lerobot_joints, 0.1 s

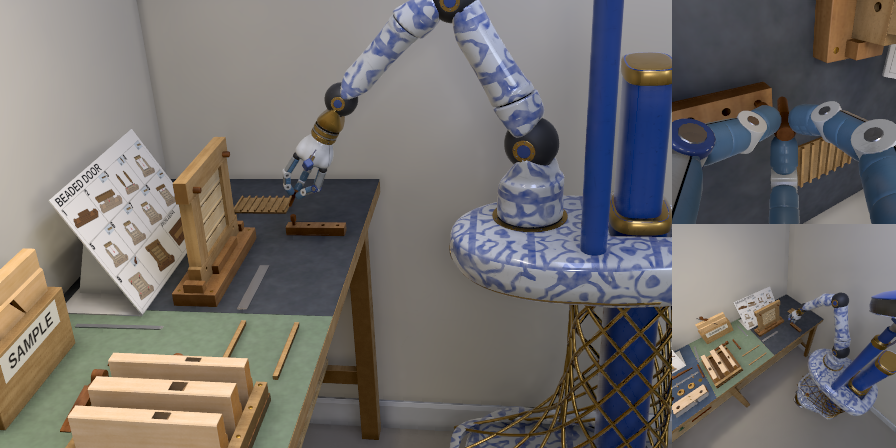R joints 19 23 13 114 -5 14 28, 590 -56 129, 49 0 -87, 75 -52 42, 9, tips 0 -11 146, 11 6 146, -12 7 146. Torso joints 563. Base. Camera 122 1714 908, 19 -88 -43, -98 -17 -8
{"j1.pos": 18.8, "j2.pos": 23.3, "j3.pos": 13.1, "j4.pos": 114.1, "j5.pos": -5.3, "j6.pos": 14.3, "j7.pos": 27.8, "grip.pos": 6, "thumb_x.pos": 0.0, "thumb_y.pos": -11.1, "thumb_z.pos": 146.4, "index_x.pos": 10.6, "index_y.pos": 6.0, "index_z.pos": 146.5, "middle_x.pos": -11.7, "middle_y.pos": 6.9, "middle_z.pos": 146.1, "t1.pos": 562.6, "forward.pos": 0.0, "left.pos": 0.0, "turn_left.pos": 0.0}

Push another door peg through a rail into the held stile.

{"j1.pos": 13.3, "j2.pos": 24.3, "j3.pos": 9.6, "j4.pos": 123.3, "j5.pos": -1.6, "j6.pos": -9.5, "j7.pos": 33.7, "grip.pos": 0, "thumb_x.pos": 0.0, "thumb_y.pos": -1.3, "thumb_z.pos": 141.4, "index_x.pos": -2.8, "index_y.pos": -1.2, "index_z.pos": 138.5, "middle_x.pos": 1.0, "middle_y.pos": -0.7, "middle_z.pos": 138.9, "t1.pos": 562.5, "forward.pos": -0.1, "left.pos": 0.0, "turn_left.pos": 0.0}
